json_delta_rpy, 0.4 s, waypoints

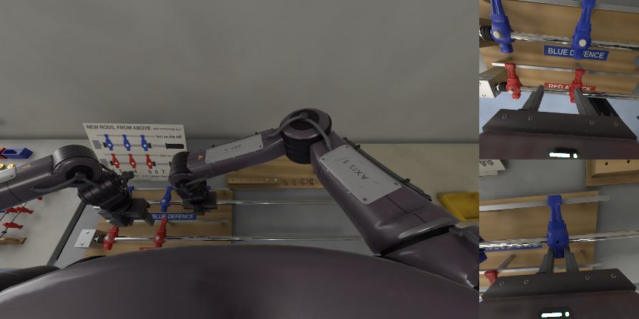R 319 134 79, 0 0 -100, 1 -100 0, 19. L 257 331 143, -14 0 -99, 0 -100 0, 60. Base. Head 0 56. Camera 125 4 712, 56 0 -83, 0 -100 0

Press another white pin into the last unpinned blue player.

{"right": {"position": {"x": 0.6, "y": 0.0, "z": 2.0}, "rotation": {"roll": 0.0, "pitch": -0.1, "yaw": -0.1}, "grip": 0.28}, "left": {"position": {"x": 0.1, "y": -0.1, "z": -0.1}}, "head": {"pan": 0.1, "tilt": -0.1}}
